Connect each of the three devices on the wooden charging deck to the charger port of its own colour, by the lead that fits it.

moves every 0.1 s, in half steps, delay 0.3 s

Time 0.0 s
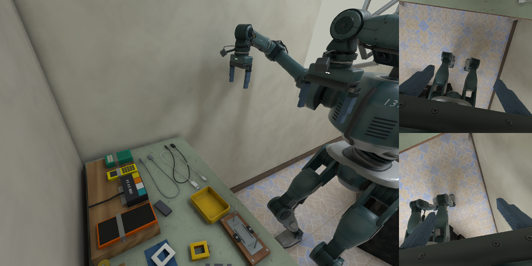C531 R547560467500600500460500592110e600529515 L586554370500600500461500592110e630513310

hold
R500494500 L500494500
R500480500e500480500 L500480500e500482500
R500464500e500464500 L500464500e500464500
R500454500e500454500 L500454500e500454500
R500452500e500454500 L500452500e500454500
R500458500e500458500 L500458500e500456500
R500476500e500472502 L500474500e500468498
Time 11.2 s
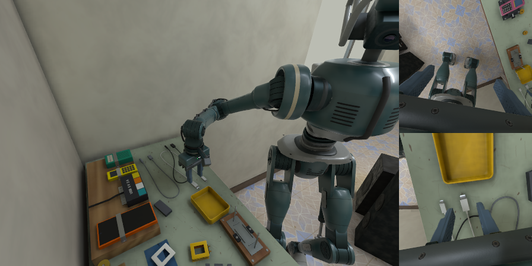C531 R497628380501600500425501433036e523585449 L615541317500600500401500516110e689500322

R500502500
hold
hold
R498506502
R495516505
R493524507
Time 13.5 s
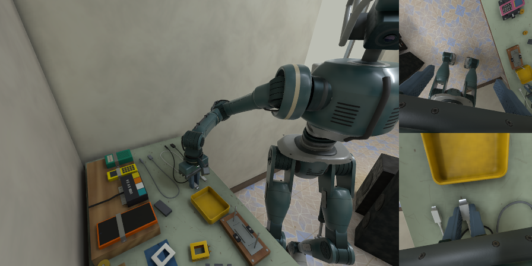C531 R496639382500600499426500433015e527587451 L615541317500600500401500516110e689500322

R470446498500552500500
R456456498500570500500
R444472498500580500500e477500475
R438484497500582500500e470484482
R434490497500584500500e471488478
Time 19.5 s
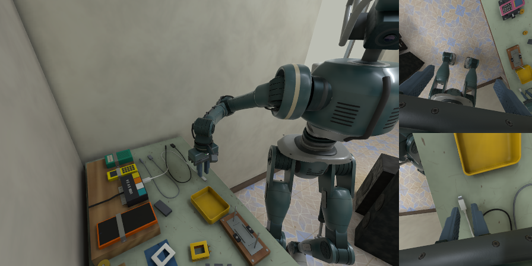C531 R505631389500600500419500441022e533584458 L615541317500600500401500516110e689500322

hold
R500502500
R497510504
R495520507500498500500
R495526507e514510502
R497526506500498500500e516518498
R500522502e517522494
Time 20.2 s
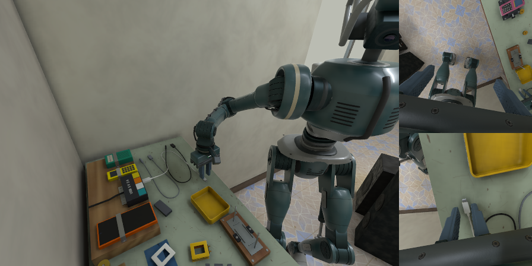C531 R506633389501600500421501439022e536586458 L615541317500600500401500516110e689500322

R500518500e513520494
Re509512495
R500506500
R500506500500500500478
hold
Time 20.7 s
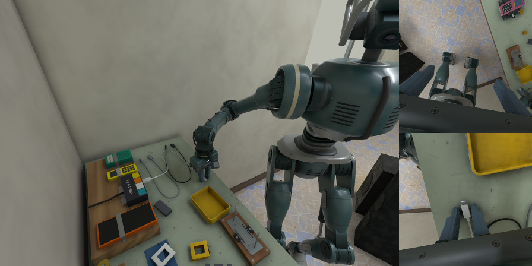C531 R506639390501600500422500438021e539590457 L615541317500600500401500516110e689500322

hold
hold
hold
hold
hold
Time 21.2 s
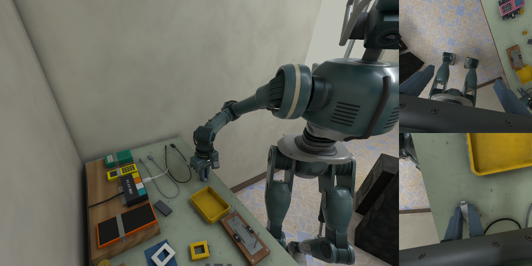C531 R506639390500600500422500438011e540590457 L615541317500600500401500516110e689500322

hold
R498482500
R497456495500504500500
R486432482500522500500
R476426468500542500500
R459444448500564498500e424490451
R445466430500582498500e407468446
R439482421500590500500e410464439
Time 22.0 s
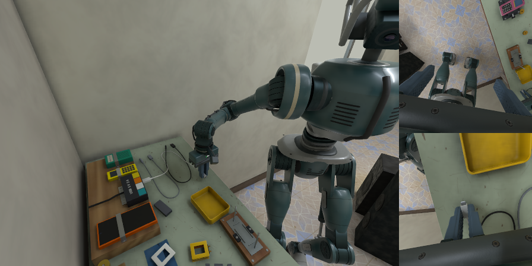C531 R504631389500600499417500444011e537590456 L615541317500600500401500516110e689500322

R439492419498592502500e424466437
R437494418498592502500e431464434
R435494418498592502500e435456432
R437496418498592502500e443456429
R442502425498588502500
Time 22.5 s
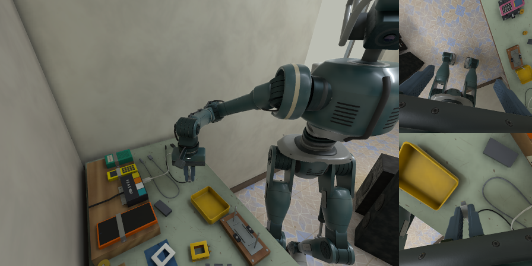C531 R491622371501600499401501512011e515584440 L615541317500600500401500516110e689500322

R448516438498572502500
R460532456498552502500
R473538476498530502500
R485538490
R495524495
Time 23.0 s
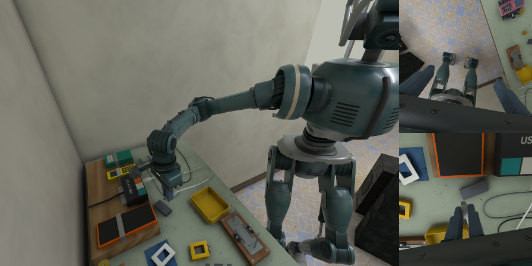C531 R474622351500600499439501580011e501573422 L615541317500600500401500516110e689500322

R498508498
hold
hold
R498502500
R494502497500500498500
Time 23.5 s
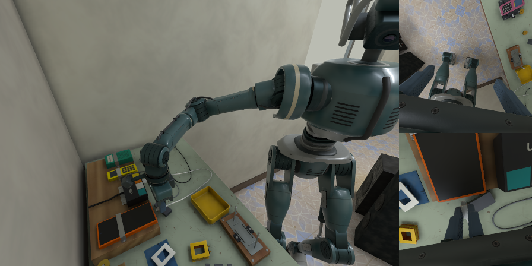C531 R470629347499600498451501587011e499572418 L615541317500600500401500516110e689500322

R493502495
R493500495
R491500495
R487500494500500502500
R485500492
R483500490497500504500
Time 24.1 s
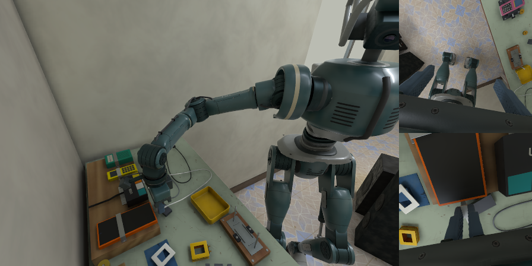C531 R469630346500600498451501587011e499571416 L615541317500600500401500516110e689500322

R479500489497500506500
R478500487497500508500
hold
hold
R487500492495500505500
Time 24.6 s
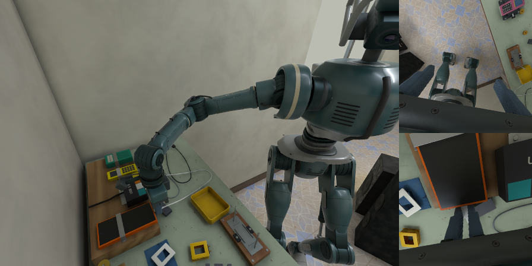C531 R467630345500600499450501587011e498569414 L615541318500600500401500516110e689500322

R492500497495500503500
R498500500498500502500
R502500502
R504500501500500500500
hold
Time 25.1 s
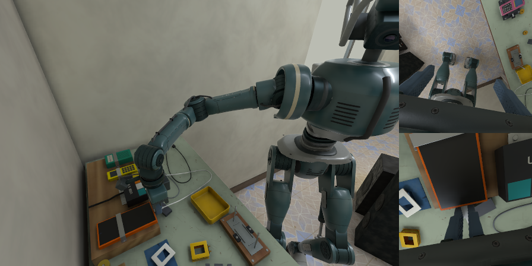C531 R467630345500600499451501587011e498570415 L615541317500600500401500516110e689500322

hold
R502500502500500500510
R504500503500500500507
hold
hold
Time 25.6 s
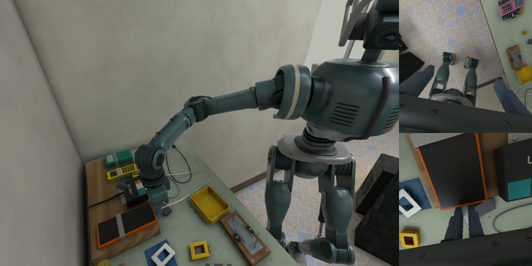C531 R467630345499600498451501587011e498570415 L615541317500600500401500516110e689500322

R500498500
R500482500
R497464504
R490456527500508500500
R482462558500520498507
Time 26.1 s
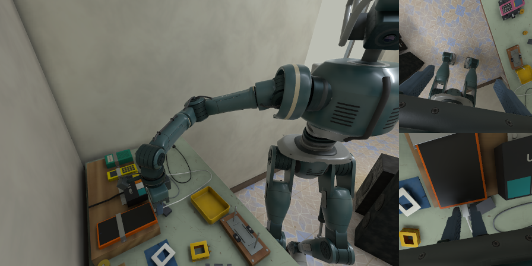C531 R468629346499600498451501587018e498570416 L615541317500600500401500516110e689500322

R471476589500536498500
R464492608502550500500
R463500616502558500500
R464502614502562500500e533526549
R463502616502564500500e527504552
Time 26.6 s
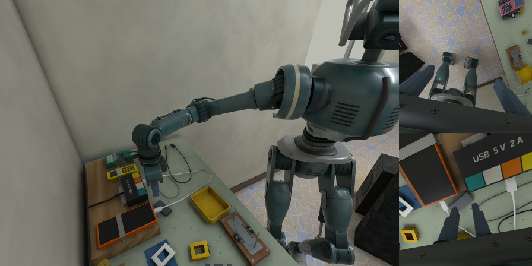C531 R463620360499600498468502595025e502575423 L615541317500600500401500516110e689500322

R461502616502566500500e526500546
R462500614502564500500e523506534
R462502614502564500500e520506527
R464504614502564500500
R464506610500564500500
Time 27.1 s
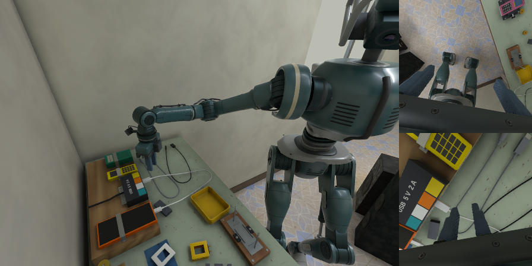C531 R453620391499600499526501597025e510581436 L615541317500600500401500516110e689500322

R468514598500556500500
R472522585502544500500
R479524564502528500500
R486520538502514500500
R494512517
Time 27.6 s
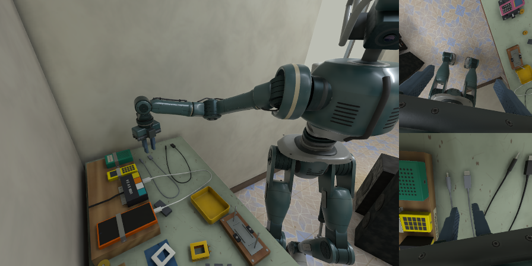C531 R444622419500600499573501569025e514582441 L615541317500600500401500516110e689500322

hold
hold
hold
R498522498
R497544495500502500500
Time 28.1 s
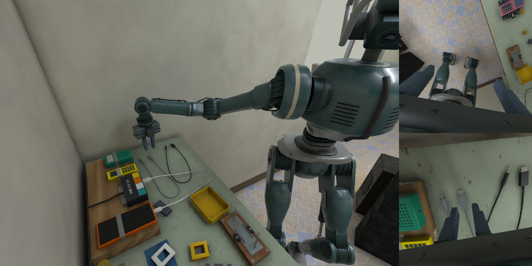C531 R441626427500600500579500561025e514582441 L615541317500600500401500516110e689500322

R495554495
R495552495
R496540497
R500528500
R500514500
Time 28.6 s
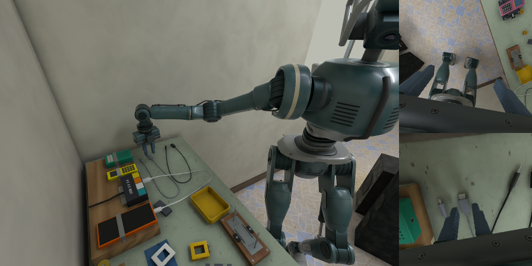C531 R440636426500600501580500560025e514584439 L615541317500600500401500516110e689500322

hold
hold
R500504500500500500475
hold
hold
hold
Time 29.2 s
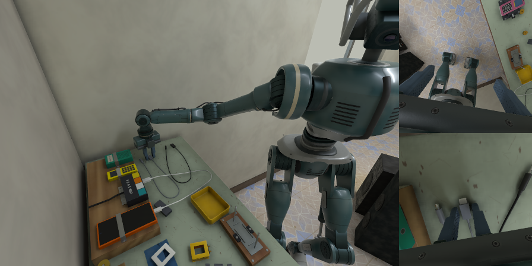C531 R440639426499600500580500560024e515585438 L615541317500600500401500516110e689500322

hold
hold
R504482501
R507460497500498498500e498484514
R509434481500484500500
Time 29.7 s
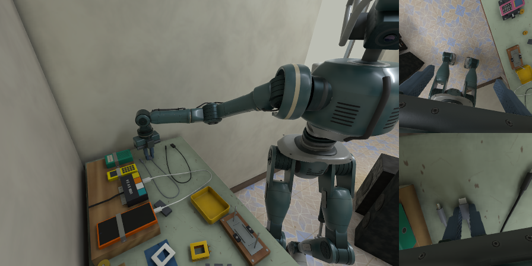C531 R440639425499600500580501561015e514585438 L615541317500600500401500516110e689500322

R515426464500466500500
R525440435500446500500
R537464408500432500500
R544484393500424500500
R546492389498424498500
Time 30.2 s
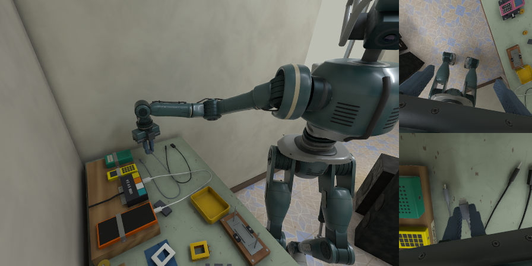C531 R443625420499600500568501573015e515582441 L615541317500600500401500516110e689500322

R544494389498424498500e484488486
R544494387498422500500
R546496387498422500500
R544498391498426500500
R532510404498440500500
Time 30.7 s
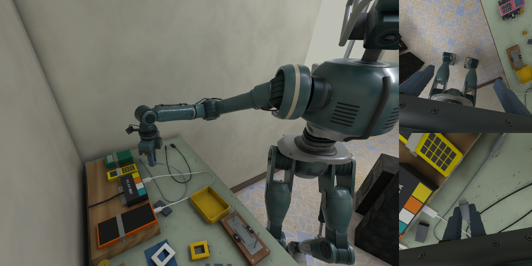C531 R454621391499600500504500600015e513581439 L615541317500600500401500516110e689500322

R519522422498458500500
R503532452498478500500
R491530479e490490486
R491520495
R496506499
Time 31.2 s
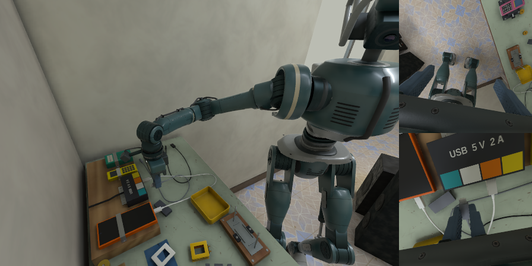C531 R463624366499600499452501588015e505577430 L615541317500600500401500516110e689500322

hold
hold
R496500497500498500500
R493500495
R491500493
R491500495
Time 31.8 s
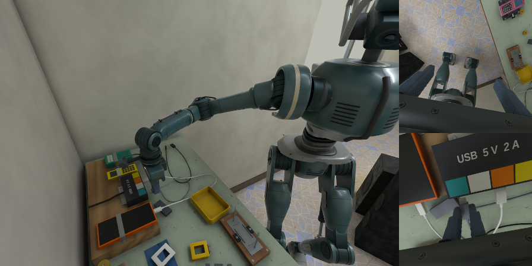C531 R461628365499600498451501587015e504576428 L615541317500600500401500516110e689500322

R489500494
R487500494
R485500492500500502500
R483500490
R482500487497500506500
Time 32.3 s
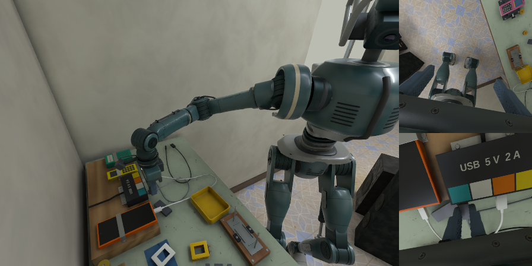C531 R459628364499600498450501587015e503574426 L615541317500600500401500516110e689500322

R480500487495500507500
R478500487
R480500487
R485500492497500506500
R493500495498500502500
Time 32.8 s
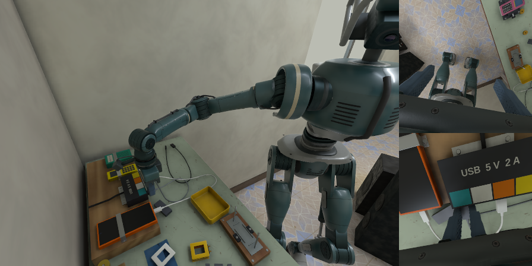C531 R458628363499600498450501587015e502573424 L615541318500600500401500516110e689500322

R498500498
R502500500500500502500
R502500500500500500500
hold
hold
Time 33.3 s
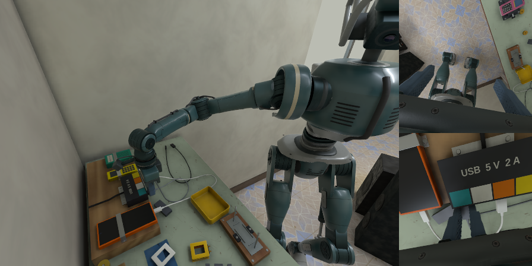C531 R458628363499600498450501587015e502574425 L615541317500600500401500516110e689500322

R502500500500500500510
R502500500500500500507
hold
hold
R500490502
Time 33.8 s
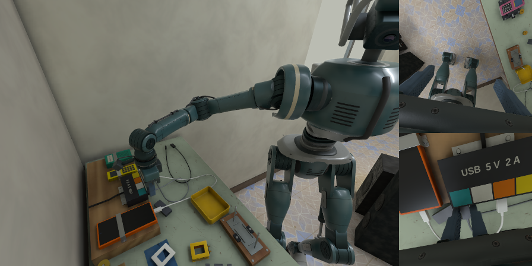C531 R458628363499600498450501587021e502574425 L615541317500600500401500516110e689500322

R499470504
R488460525500510500500
R472466557500526500500
R460480583500548500497
R454492598502570498500
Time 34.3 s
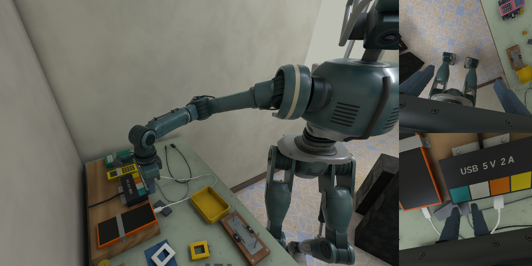C531 R458623364499600498451501587022e502574426 L615541317500600500401500516110e689500322

R453498602502582498500e517510525
R451500604502586500500e513506522
R451502602502584500500e510504516
R451504602502586500500e505500509
R454508596502584500500
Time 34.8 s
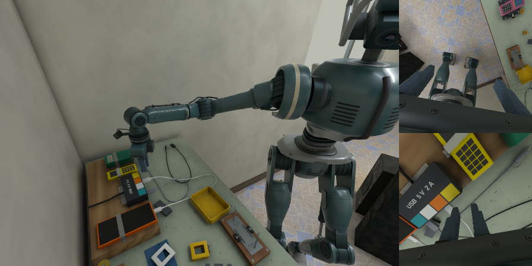C531 R447619387500600499505501600022e506577432 L615541317500600500401500516110e689500322

R457516591502578500500
R465522574502560502500
R475524551502536502500
R484520528502516502500
R492510511
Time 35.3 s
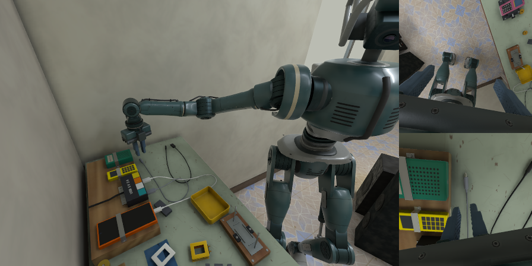C531 R435622414500600499572500569019e507577433 L615541317500600500401500516110e689500322

hold
R500500500500500500500
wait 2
R498520500
R496542499
R496556501
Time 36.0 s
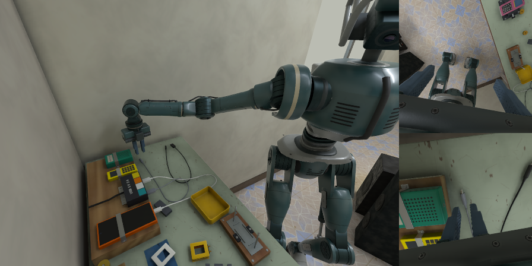C531 R432625419500600500580500560019e506576432 L615541317500600500401500516110e689500322

R496554499
R498542500
R498528500
R500514500
hold
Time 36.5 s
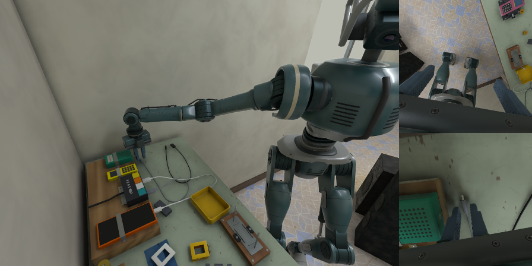C531 R431636419500600500580500560019e506579430 L615541317500600500401500516110e689500322

hold
R500504500500500500481
hold
hold
hold
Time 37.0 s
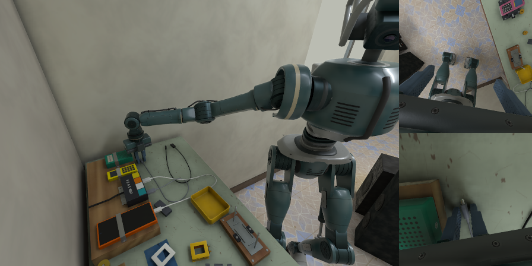C531 R431639419499600500580500560018e506580428 L615541317500600500401500516110e689500322

hold
hold
R504492503
R503480505500498498500
R500468502500490500500
R500466502500476500500
